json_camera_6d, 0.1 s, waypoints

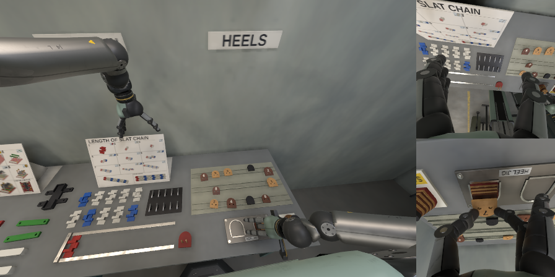R 260 387 629, -4 44 90, -99 7 -8, 26, tips 0 -21 145, 23 87 141, 0 22 147, -23 87 142. L -301 -38 611, 0 72 69, 99 -10 10, 126, tips 0 76 145, 23 -74 147, 0 -74 147, -23 -74 147. Base. Camera 1594, 0 -72 -69
{"right": {"position": [0.260, 0.387, 0.629], "rotation": [0.098, 0.894, -0.437, -0.995, 0.071, -0.076], "gripper": 0.026, "thumb": [0.000, -0.021, 0.145], "index": [0.023, 0.087, 0.141], "middle": [0.000, 0.022, 0.147], "ring": [-0.023, 0.087, 0.142]}, "left": {"position": [-0.301, -0.038, 0.611], "rotation": [-0.140, -0.685, 0.715, 0.990, -0.096, 0.101], "gripper": 0.126, "thumb": [0.000, 0.076, 0.145], "index": [0.023, -0.074, 0.147], "middle": [0.000, -0.074, 0.147], "ring": [-0.023, -0.074, 0.147]}, "base": [0.000, 0.000, 0.000]}

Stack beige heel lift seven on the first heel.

{"right": {"position": [0.261, 0.391, 0.634], "rotation": [0.107, 0.892, -0.439, -0.993, 0.079, -0.082], "gripper": 0.011, "thumb": [0.000, -0.010, 0.141], "index": [0.023, 0.088, 0.140], "middle": [0.000, 0.004, 0.140], "ring": [-0.023, 0.088, 0.141]}, "left": {"position": [-0.301, -0.037, 0.612], "rotation": [-0.140, -0.686, 0.714, 0.990, -0.097, 0.101], "gripper": 0.126, "thumb": [0.000, 0.076, 0.145], "index": [0.023, -0.074, 0.147], "middle": [0.000, -0.074, 0.147], "ring": [-0.023, -0.074, 0.147]}, "base": [0.001, 0.000, 0.000]}
